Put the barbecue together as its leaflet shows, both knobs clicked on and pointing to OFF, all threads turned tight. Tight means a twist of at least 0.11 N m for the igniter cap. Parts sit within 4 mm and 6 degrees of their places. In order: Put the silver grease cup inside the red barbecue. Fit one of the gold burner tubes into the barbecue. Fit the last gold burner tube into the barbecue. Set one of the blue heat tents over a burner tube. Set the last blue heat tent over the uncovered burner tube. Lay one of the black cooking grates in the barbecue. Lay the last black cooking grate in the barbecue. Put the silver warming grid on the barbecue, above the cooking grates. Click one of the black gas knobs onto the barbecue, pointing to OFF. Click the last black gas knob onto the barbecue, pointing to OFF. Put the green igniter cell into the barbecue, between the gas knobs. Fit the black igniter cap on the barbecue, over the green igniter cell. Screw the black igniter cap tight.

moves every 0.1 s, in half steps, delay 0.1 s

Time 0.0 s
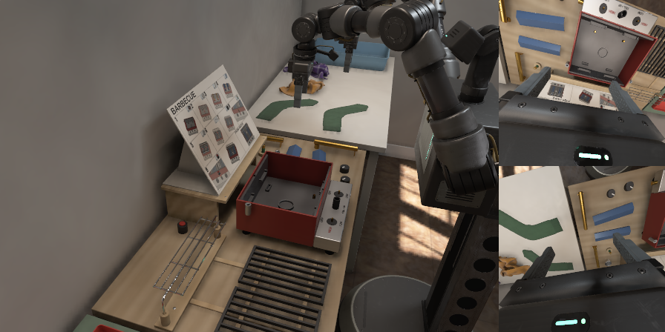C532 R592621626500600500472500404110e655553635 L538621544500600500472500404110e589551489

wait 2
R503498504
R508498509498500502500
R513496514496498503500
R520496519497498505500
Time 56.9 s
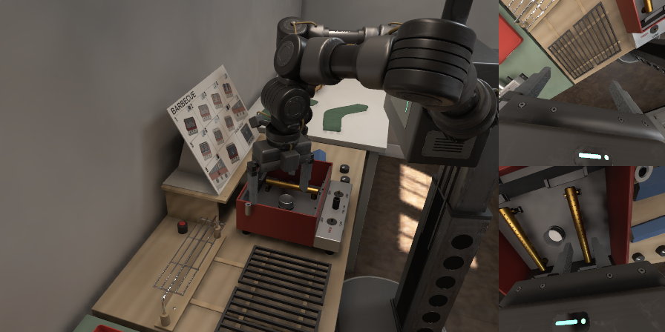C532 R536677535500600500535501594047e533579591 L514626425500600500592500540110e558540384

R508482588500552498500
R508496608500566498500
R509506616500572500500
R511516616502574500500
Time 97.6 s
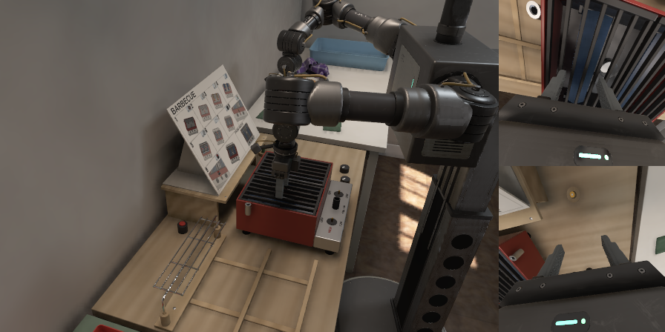C532 R535668609500600500532500595070e570572650 L523672496500600500527500596072e518576440

L417498428500440500500
L403508418500432500500
L401512415500428500500
L401512417500428500500
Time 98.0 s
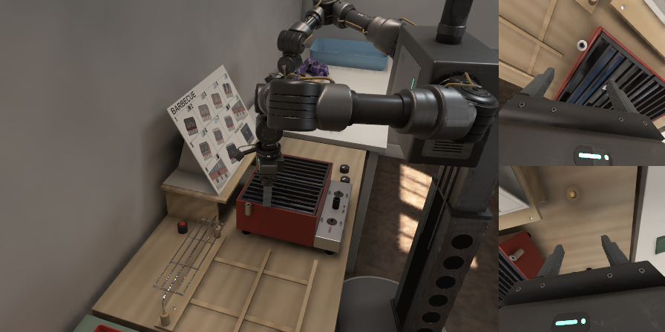C532 R535668608500600500532500595070e570572650 L506672482500600500485500599098e520578427

L401512417500430500500
L399512417500428500500
L399512415498428500500
L401512417498428502500
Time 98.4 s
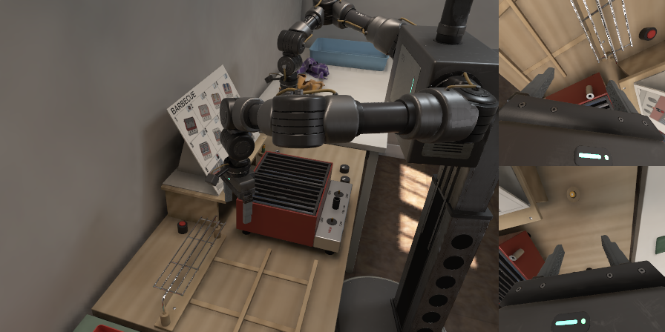C532 R535668609500600500532500595070e570572650 L486674465501600500440500580098e521582422

L404512420498432502500
L413512427500436502500
L428508442500450502500
L450504460498466502500
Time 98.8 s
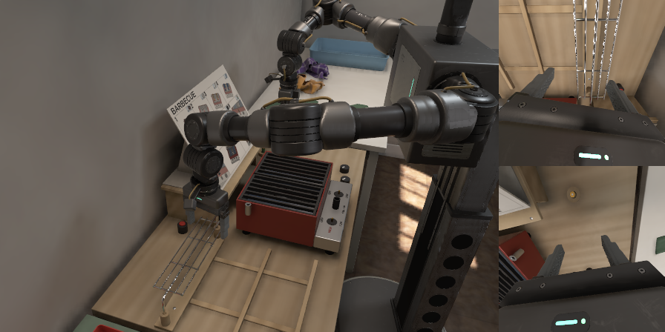C532 R535668608500600500532500595070e570572650 L468676449500600501410500544098e520587426

L472502481498482500500
L489500494498492500500
hold
L500500500
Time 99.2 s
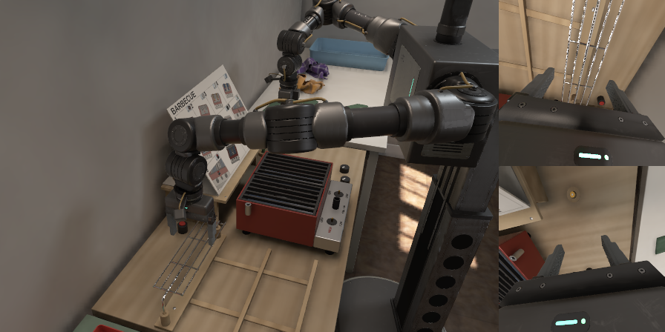C532 R535668609500600500532500595070e570572650 L462677445500600500405500532098e519589431

hold
hold
hold
hold
L500516500
